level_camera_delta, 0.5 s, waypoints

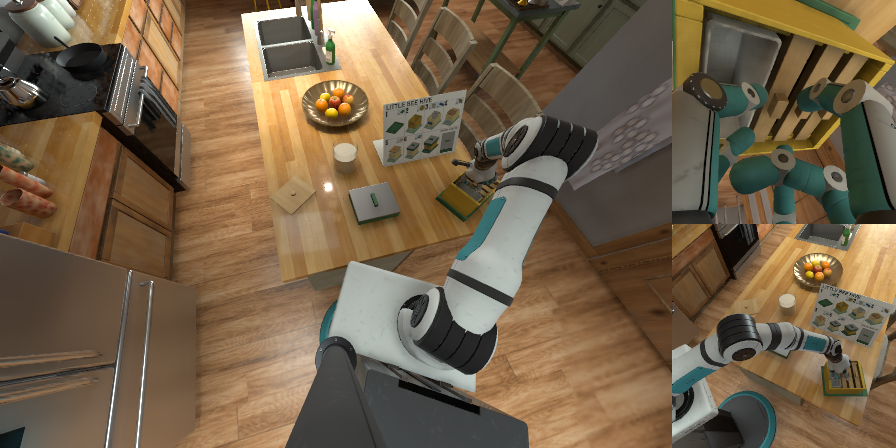R 613 806 581, 40 91 15, 91 -41 9, 42, tips 0 -35 147, 29 -9 147, -13 -17 93, -18 25 147, -33 -11 147. Base. Camera 968, 0 91 42, 100 0 0

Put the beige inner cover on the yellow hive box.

R408453503506503513499i500500500m500500500r500500500l500500500 B500500500
